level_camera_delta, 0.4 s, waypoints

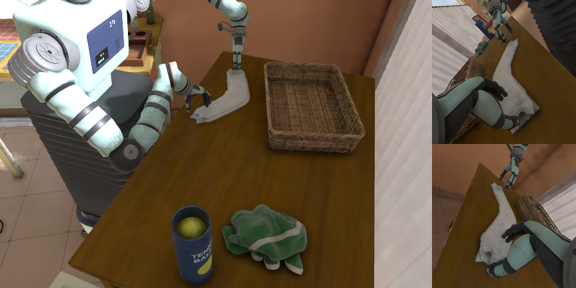R -68 685 886, 2 100 1, 81 -2 58, 58, tips 13 4 105, 18 75 105, 3 75 105. L 86 681 1181, 0 100 0, -5 0 100, 44, tips 13 -11 104, 18 -67 105, 3 -68 105. Base. Camera 1514, 0 70 71, 100 0 0

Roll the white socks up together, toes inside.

R496473498507499491501t500500499i500499501m500501500 L524424516500500500499t500500500i500500500m500500500 B500500500
